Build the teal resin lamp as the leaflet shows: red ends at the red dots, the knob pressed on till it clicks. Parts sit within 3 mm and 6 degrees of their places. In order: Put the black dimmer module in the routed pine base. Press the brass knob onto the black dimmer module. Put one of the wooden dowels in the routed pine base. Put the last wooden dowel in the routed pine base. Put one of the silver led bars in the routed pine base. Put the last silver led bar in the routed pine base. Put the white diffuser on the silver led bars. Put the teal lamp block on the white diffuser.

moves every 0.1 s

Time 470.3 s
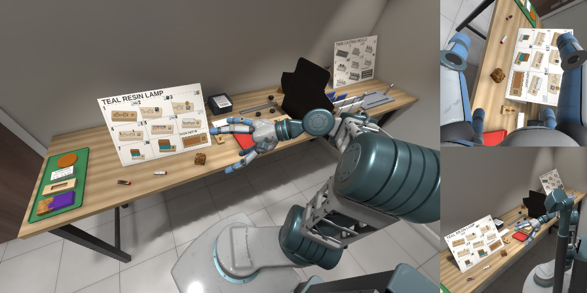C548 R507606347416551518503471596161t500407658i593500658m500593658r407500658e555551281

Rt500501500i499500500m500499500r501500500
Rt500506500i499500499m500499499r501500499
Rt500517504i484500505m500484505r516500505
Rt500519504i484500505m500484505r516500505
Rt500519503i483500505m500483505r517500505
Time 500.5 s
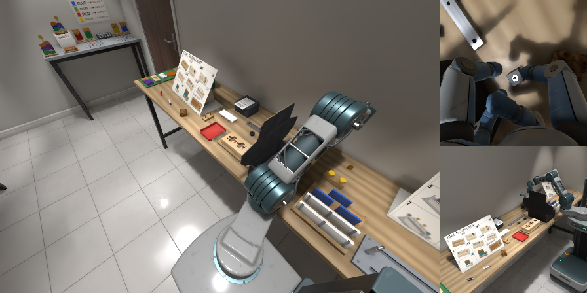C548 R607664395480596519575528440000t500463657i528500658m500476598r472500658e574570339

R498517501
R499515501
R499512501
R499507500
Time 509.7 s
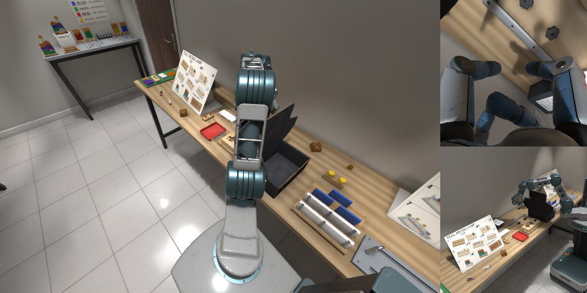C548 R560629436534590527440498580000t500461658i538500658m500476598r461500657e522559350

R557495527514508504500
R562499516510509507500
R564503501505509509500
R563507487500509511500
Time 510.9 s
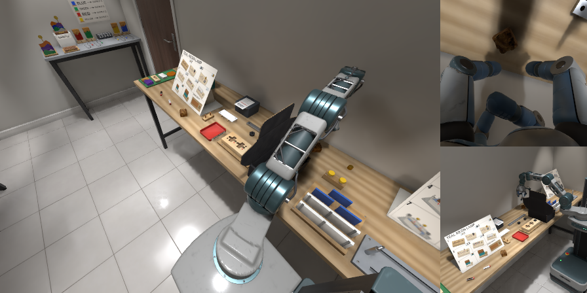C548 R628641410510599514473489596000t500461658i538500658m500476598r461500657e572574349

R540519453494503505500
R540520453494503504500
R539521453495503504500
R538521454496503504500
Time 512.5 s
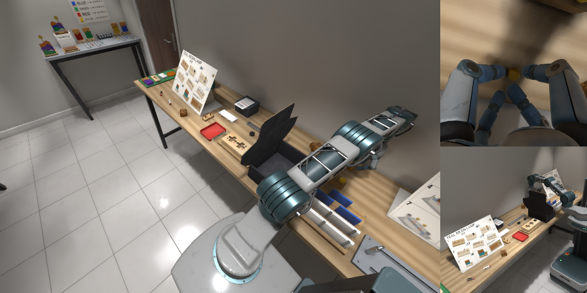C548 R659665373500600500480500598019t500471658i529500658m500509649r470500657e597592337

R500518500499500499500t500506497i489500496m500519514r510500496
R500517500t500502500i497500500m500510505r504500500
R499514500t500506498i491500497m500496498r508500497
Rt500510496i485500493m500487493r514500494
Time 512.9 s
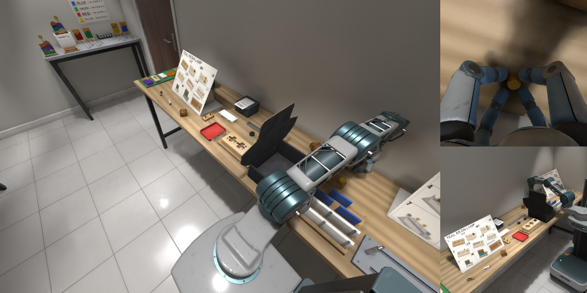C548 R659671373500600499480501598026t500476656i523500656m500521656r476500655e597593338

R500501500t500499501i502500501m500503501r498500501
Rm500508503r495500503
R500500500t500494503i510500504m500512504r492500504
Rt500498501i505500502m500506502r496500502
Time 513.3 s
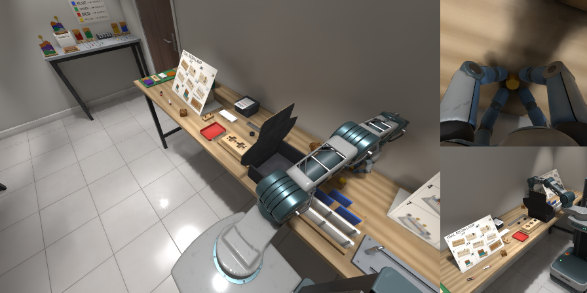C548 R659671373500600499480501598034t500473658i526500657m500526657r474500657e597593338

Ri502500501m500502501r499500501
hold
Ri499500500
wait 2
Rt500505500i495500500m500495500r505500500
hold
Rt500506500i495500500m500494500r505500500
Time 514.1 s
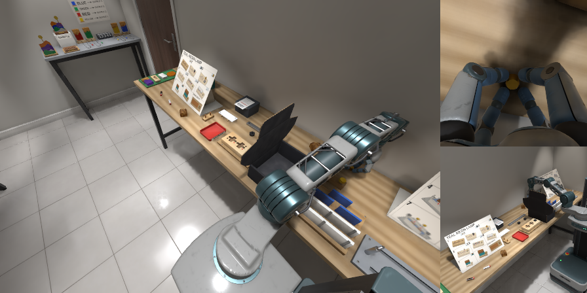C548 R659671373501600499480501598027t500477658i523500658m500523658r477500658e597593338

Rt500506500i495500500m500494500r506500500
Rt500506500i495500500m500494500r505500500
Rt500506500i495500500m500494500r506500500
Rt500500499i497500500m500499500r501500500
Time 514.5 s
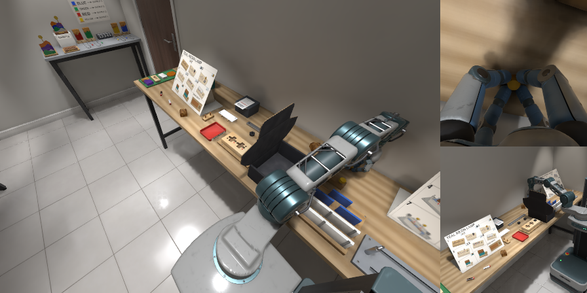C548 R659671373501600499480501598018t500482659i519500658m500519659r481500659e597593338

Rt500511494i485500492m500484491r515500492
Rt500520488i472500482m500470481r529500481
Rt500527483i463500472m500461471r538500471
Rr537500473
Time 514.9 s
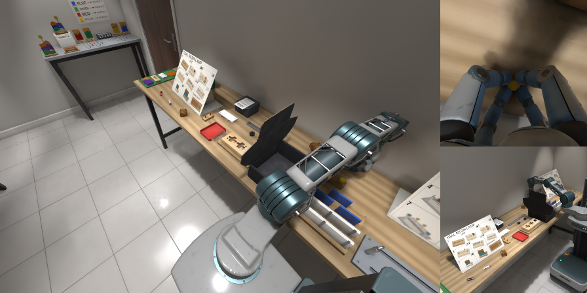C548 R659671373500600499480501598015t500483657i517500657m500517657r483500657e597593338

Rt500525484i464500474m500463472
Ri465500474
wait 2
R499490500
R497478500501500499500
R491465500505500494500
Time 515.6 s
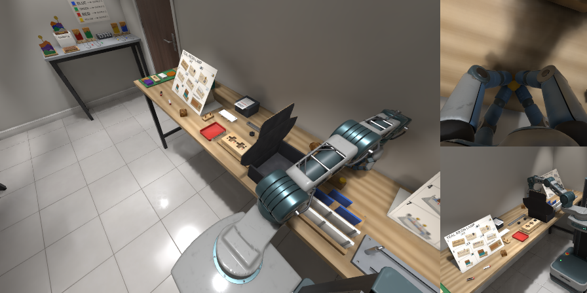C548 R658667373501600500480500598015t500484657i517500657m500517657r483500657e595590337

R484457499509500488500
R478453499513499482500
R476453499515499479500
R473452498515499479500
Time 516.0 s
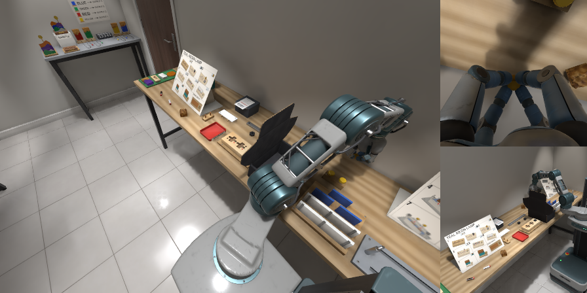C548 R651648373525595518478487597015t500484656i517500657m500517657r483500657e573565330

R471451499515499479500
R470449499514499481500
R470446500512499484500
R470444501508498490500t500524485
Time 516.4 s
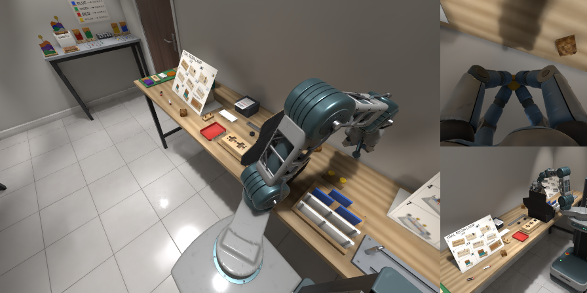C548 R640625373550578538471474592015t500484656i517500657m500517657r483500657e544552320

R470442502504498496500
R472441502500498502500
R474440502497498507500
R477444502496498509500
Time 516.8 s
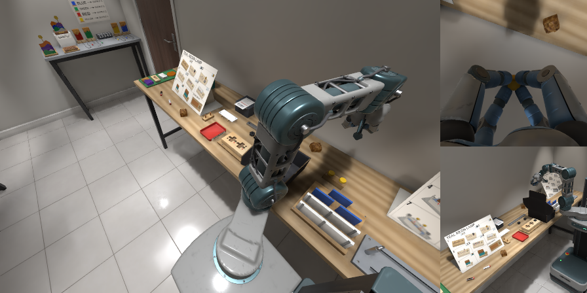C548 R628603374551576541468472590015t500484657i517500657m500517657r483500657e531551315

R481450502496498508500
R488462501497499505500
R494474500498499503500
R498486500
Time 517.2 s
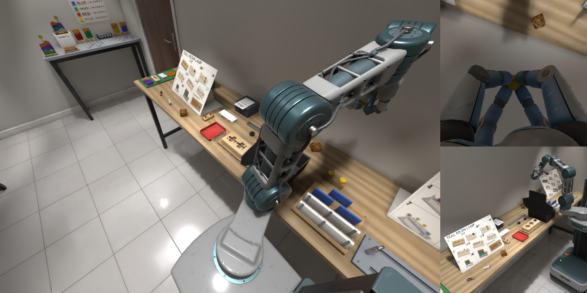C548 R621584374544581539469474591015t500484657i517500657m500517657r483500657e534551315

hold
hold
hold
hold
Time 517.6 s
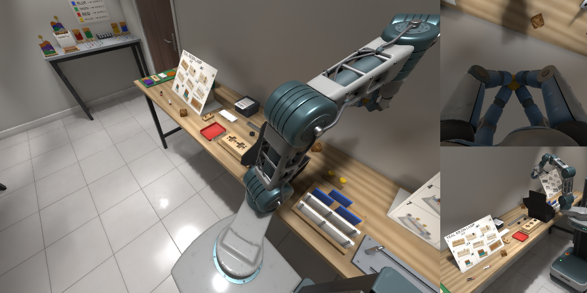C548 R620581374543582538468474591015t500484657i517500657m500517657r483500657e535551314

hold
B500500502
B502500512
B505500528
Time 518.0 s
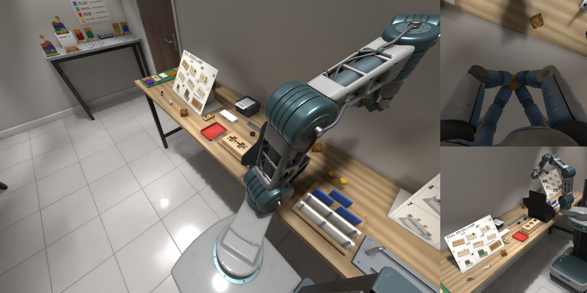C548 R620581374542582538468474591015t500484657i517500657m500517657r483500657e535551315

R498500502 B508500544
B510500555
B511501563
Rt500523486i464500473m500462472r537500473 B512501568
